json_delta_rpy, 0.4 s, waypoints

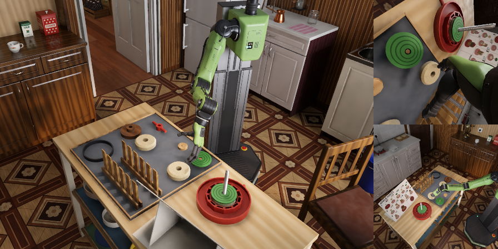R 574 -509 118, -25 -70 -67, 88 12 -46, 96, tips 15 -20 119, 21 114 120, 4 114 121, -12 115 117. Base. Camera 1665 -849 1093, -77 24 -59, 28 96 3

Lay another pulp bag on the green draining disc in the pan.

{"arm": {"position": {"x": 3.0, "y": -1.5, "z": -16.5}, "rotation": {"roll": 9.9, "pitch": -12.5, "yaw": -21.9}, "thumb": {"thumb_x": 0.0, "thumb_y": -0.3, "thumb_z": -0.1}, "index": {"index_x": -0.1, "index_y": 0.1, "index_z": 0.0}, "middle": {"middle_x": -0.1, "middle_y": -0.1, "middle_z": 0.1}, "ring": {"ring_x": -0.1, "ring_y": -0.1, "ring_z": -0.5}}, "base": {"forward": -0.1, "left": 0.0, "turn_left": 0.0}}
